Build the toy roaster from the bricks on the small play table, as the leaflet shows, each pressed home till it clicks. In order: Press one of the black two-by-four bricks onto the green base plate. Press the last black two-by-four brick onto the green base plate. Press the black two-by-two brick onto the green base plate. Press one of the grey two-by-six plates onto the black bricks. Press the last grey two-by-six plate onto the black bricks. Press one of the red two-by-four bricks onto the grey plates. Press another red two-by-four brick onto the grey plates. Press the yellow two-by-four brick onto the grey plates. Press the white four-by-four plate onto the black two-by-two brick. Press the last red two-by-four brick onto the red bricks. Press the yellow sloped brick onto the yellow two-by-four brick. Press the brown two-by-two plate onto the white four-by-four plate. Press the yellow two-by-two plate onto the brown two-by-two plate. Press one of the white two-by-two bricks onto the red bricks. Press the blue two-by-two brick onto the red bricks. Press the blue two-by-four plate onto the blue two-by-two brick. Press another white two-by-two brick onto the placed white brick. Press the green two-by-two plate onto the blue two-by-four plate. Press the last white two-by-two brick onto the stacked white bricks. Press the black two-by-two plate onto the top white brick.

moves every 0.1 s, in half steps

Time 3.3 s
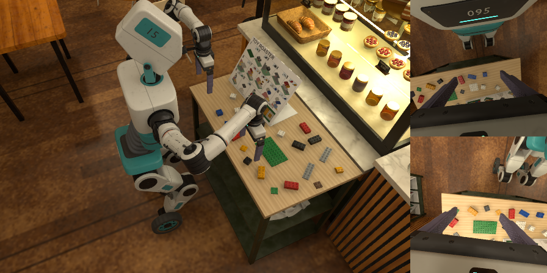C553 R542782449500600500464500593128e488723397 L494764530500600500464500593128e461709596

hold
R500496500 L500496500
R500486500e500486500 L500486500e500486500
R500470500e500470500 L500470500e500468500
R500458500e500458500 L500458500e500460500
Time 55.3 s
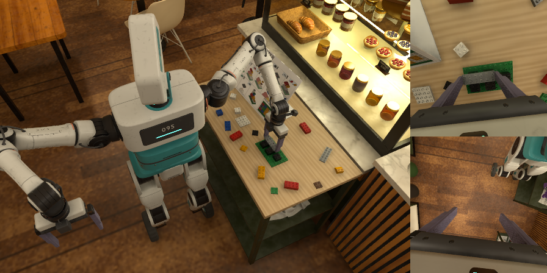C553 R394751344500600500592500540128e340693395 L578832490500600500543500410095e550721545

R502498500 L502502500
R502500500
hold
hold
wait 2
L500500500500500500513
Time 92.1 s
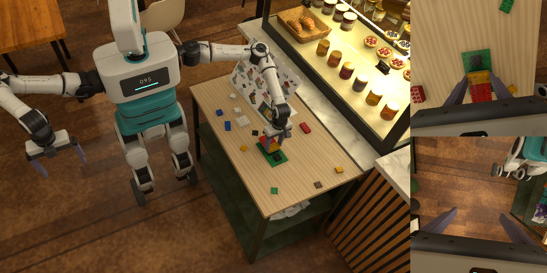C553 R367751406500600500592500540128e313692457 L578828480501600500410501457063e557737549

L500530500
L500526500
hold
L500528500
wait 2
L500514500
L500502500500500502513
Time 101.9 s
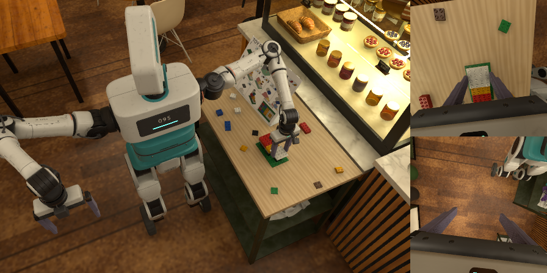C553 R390751354500600500592500540128e335693406 L583823469500600500409500457063e566726536

L500520500
L500534500
L500530500
L500518502
L500508502
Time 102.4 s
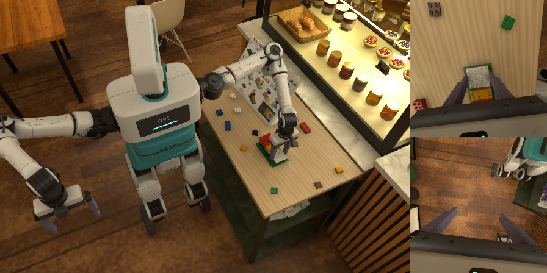C553 R390751355500600500592500540128e335693406 L583829469500600500409500458063e568726533

hold
hold
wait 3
L498504500
L498508500
L500512500
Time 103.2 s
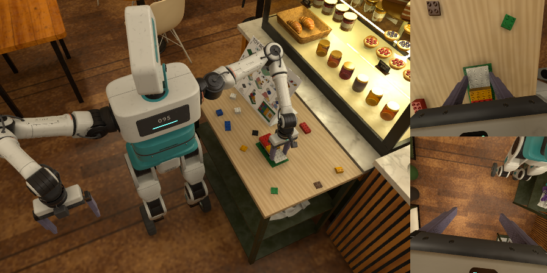C553 R390751355500600500592500540128e335692406 L583830469500600500410500457063e568726533

L500516502
L500520502
L500524502
hold
hold
hold
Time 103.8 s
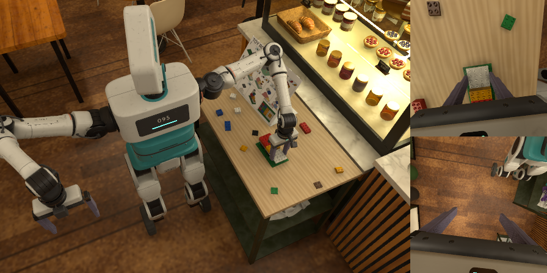C553 R389751355500600500592500540128e335693406 L583830469500600500410500457063e568726533

L500512502
L500502502
L500498502
L500494500
hold
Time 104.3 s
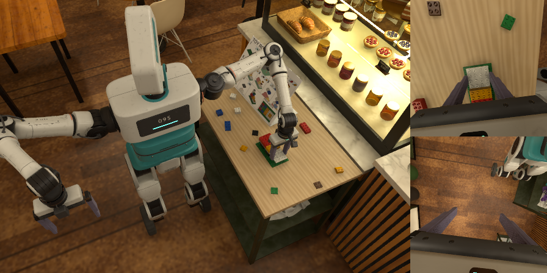C553 R390751355500600500592500540128e335693406 L583829469500600500409500457063e567726533

hold
hold
L500502500
L500504500500498500500
L502506500
L502508500
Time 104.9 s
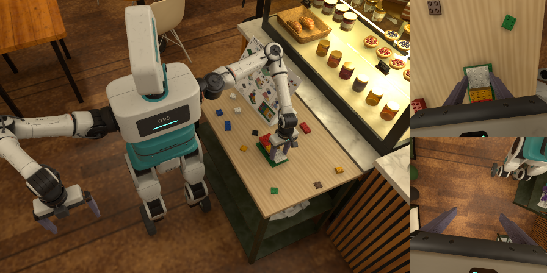C553 R390751355500600500592500540128e335693406 L583830469500600500410500457063e568726533

L500510502
L500514502
L500518502
L500518502
hold
hold
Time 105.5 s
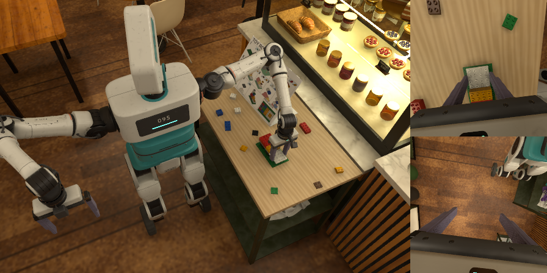C553 R389751355500600500592500540128e335692406 L583831469500600500410500457063e568726533

L500508500
L500500500500500500513
hold
hold
hold
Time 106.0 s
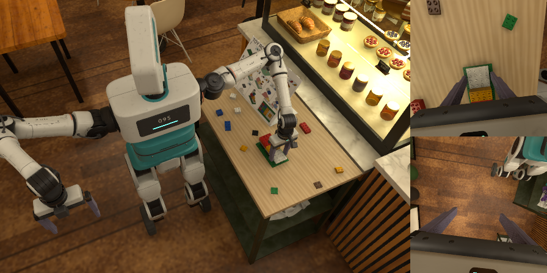C553 R390751355500600500592500540128e335693406 L583831469500600500410500457076e568726533

L500496500
L502486500
L506476503500496500508
L524472520500478500500e484500525
L545476538500458500500
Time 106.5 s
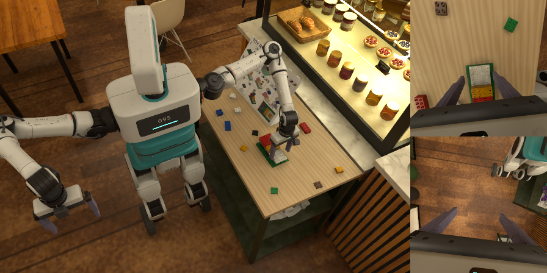C553 R390751354500600500592500540128e335692406 L584827470500600500411500454084e566726536

L555486550500448500500
L559494554500446500500
L559498556500446500500
L557500558500448500500
L554502562500448500500
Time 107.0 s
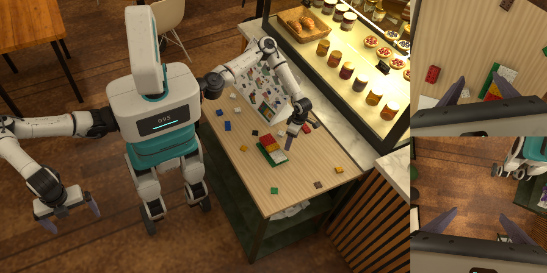C553 R390751355500600500592500540128e335692406 L601824486500600500449500414084e562724541

L552502561502446500500e493502507
L552502561502446500500e495506506
L552502561500448498500e498504504
L552502561500448498500e500500500
L550502561500448498500e504504496
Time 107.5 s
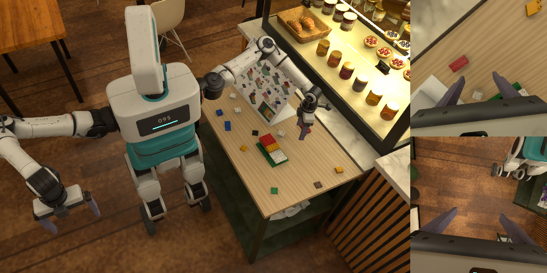C553 R390751355500600500592500540128e335693406 L616825504500600500499500400084e561724542

L547502559502452500500e505506494
L543502554502456500500e507510493
L532506539500466498500e505506494
L522508526500476498500
L511504515
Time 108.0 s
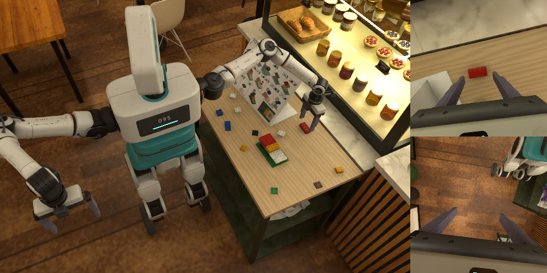C553 R390751355500600500592500540128e335693406 L626826516500600500536500407084e562726540

L504502504
hold
L500500500500500500500
hold
L500502500
L500518498500498500500
L500532498
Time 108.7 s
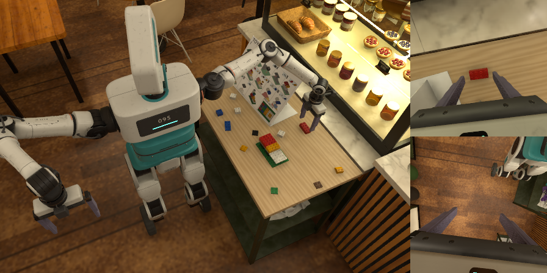C553 R390751355500600500592500540128e335693406 L626828517500600500537500407084e563727539

L500534498
L500530500
L500524500
L500516500
hold
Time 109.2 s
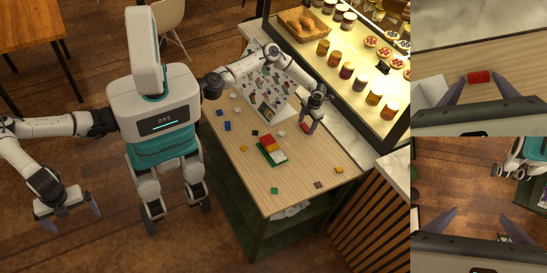C553 R390751355500600500592500540128e335693406 L626835517500600500538500407084e566728536

hold
L500500500502500500460
L500500500502500500460
L500500500500500500460
L500500502500500500460
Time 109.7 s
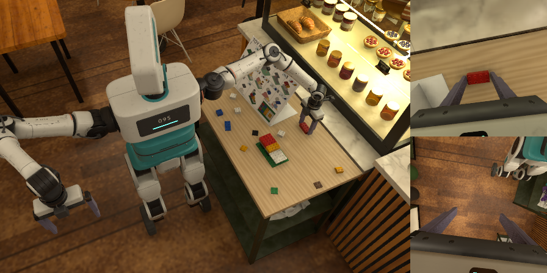C553 R390751354500600500592500540128e335693406 L626836517500600500537500407063e566728536

L500500500500500500460
L500500500500500500490
L500496500500500500490
L500474500500500500490
L494454495
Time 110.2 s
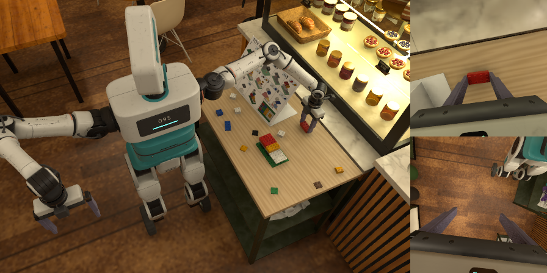C553 R390751355500600500592500540128e335693406 L627833517500600500537500407063e565727537

L468452473500498500500e473482532
L441460446e471484533
L423466440500496500500
L413472447
L406476455498498502500
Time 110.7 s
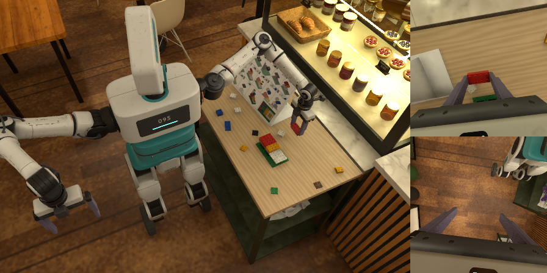C553 R390751354500600500592500540128e336693406 L608822503502600501540500408063e557721546

L401478462498496504500e467478525
L401480466e467484525
L401484468500498502500e470486521
L404492471500496502500e479488512
L412498473e483490510
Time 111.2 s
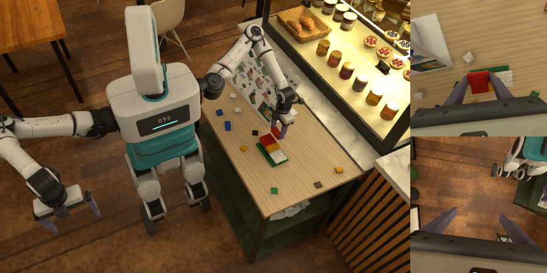C553 R390751355500600500592500540128e335693406 L581817494501600500543500410063e548716552

L434506478
L459512484500498502500
L481508490
hold
L498500500
hold
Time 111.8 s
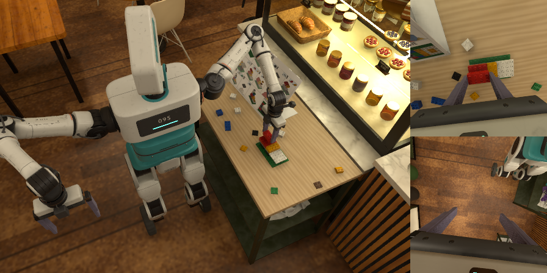C553 R390751355500600500592500540128e335693406 L573819491500600500544500410063e548715552

L500502500
L500506500
L500512500
L500512500
L502510500
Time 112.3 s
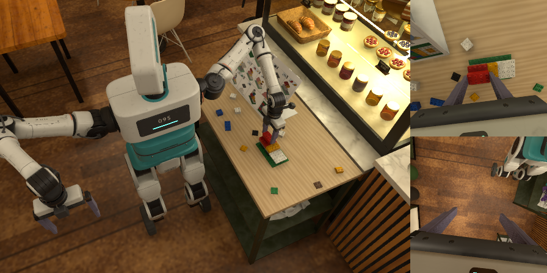C553 R390751355500600500592500540128e335693406 L573821491500600500543500410063e549715551

hold
L500504500
L500506500
L500508500
L500510500
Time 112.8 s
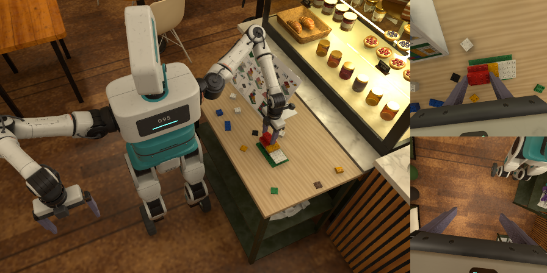C553 R390751355500600500592500540128e335693406 L573822491500600500543500410063e550716551

L500516500
L500520500
L500522500
L500524500
L500522500
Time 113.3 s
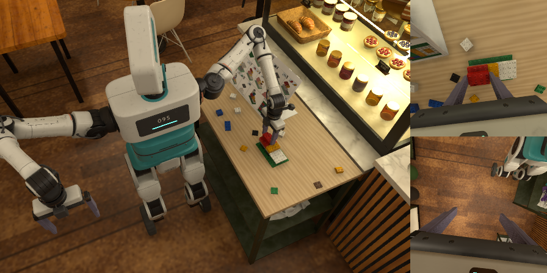C553 R389751355500600500592500540128e335693406 L573823491501600500543500410063e550716550

hold
hold
L500512500
L500502500500502502513
L500500500
L500500500500500500500
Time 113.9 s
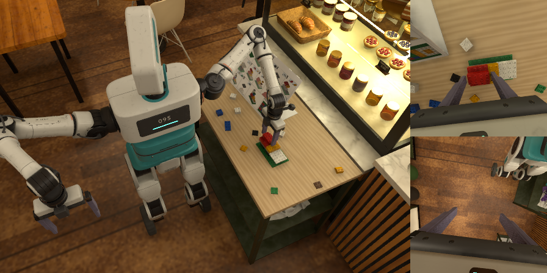C553 R390751355500600500592500540128e335693406 L573823491500600500543500410075e550716550

hold
L500496498
L500480500e489502509
L508466501500496500476
L542468502500476500500
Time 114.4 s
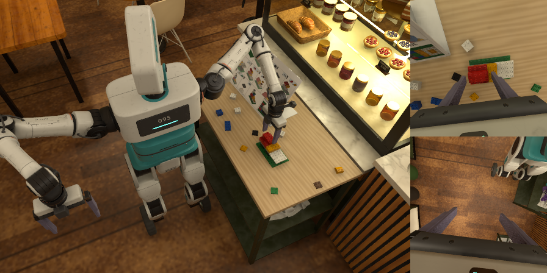C553 R390751355500600500592500540128e335692406 L574819491500600500544500410076e548715552

L582480504500454500500
L600494502500444502500
L606506502500442500500e541524470
L606514504500442498500e541528468
L604518506500442498500e542526464
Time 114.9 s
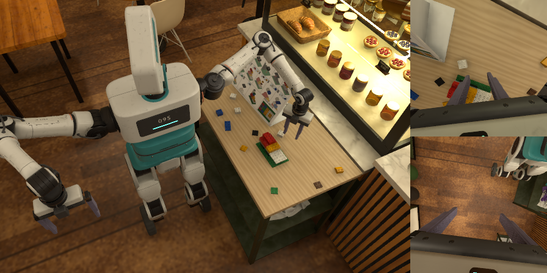C553 R390751355500600500592500540128e335693406 L603818492499600500586501448052e557720545

L604522504500442498500
L604524502500444498500
L604526504502444498500
L600528504502444498500
L586524502502452496500
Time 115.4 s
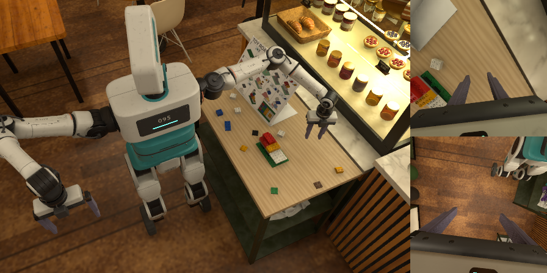C553 R390751355500600500592500540128e335692406 L631825493498600500600502500052e570728529

L566518502502464496500
L536510501500480496500
L512504501
hold
hold
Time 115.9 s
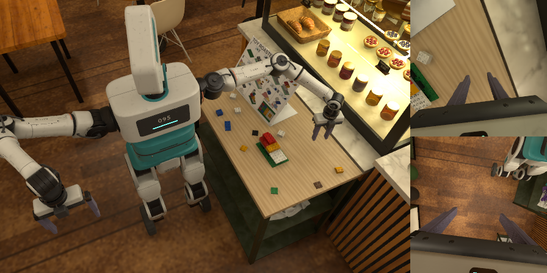C553 R390751355500600500592500540128e335692406 L638826493500600500599500513052e574731522

hold
hold
hold
L500502502
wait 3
B503500500
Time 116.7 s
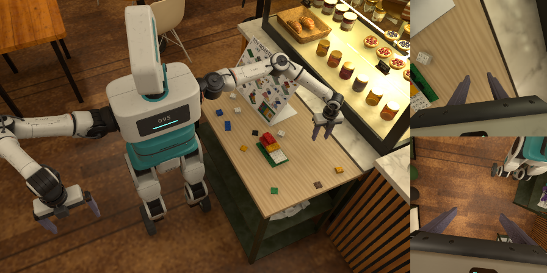C553 R390751355500600500592500540128e335692406 L638827493500600500599500513052e574731522

B514500500
B529500500
B543500500
B552500499
B556500499
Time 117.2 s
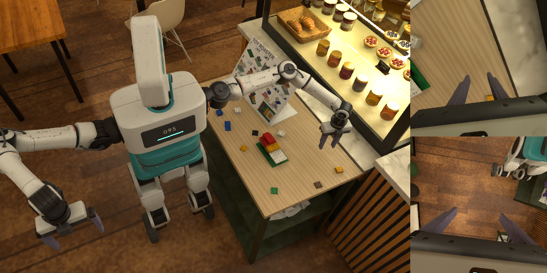C553 R397751338500600500592500540128e342693390 L645827477500600500599500512052e581731506

B555500500
B550500500
B541500500
L500498502 B528500500
B513500500
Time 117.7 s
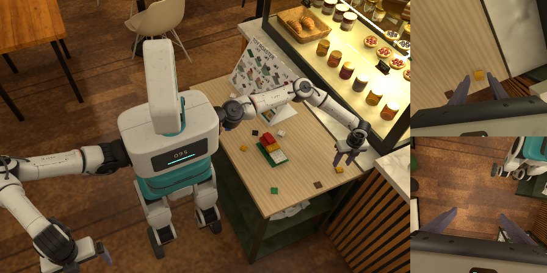C553 R407751315500600500592500540128e353692366 L655827453500600500599500512052e591731482

hold
hold
hold
hold
hold
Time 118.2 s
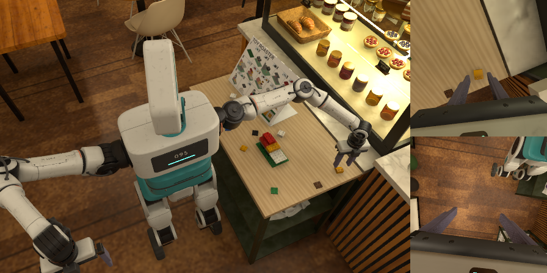C553 R407751315500600500592500540128e353692366 L655827453500600500599500512052e591731482

hold
L500516498500502500500
L501532494500504500500
L500536496
L500530498
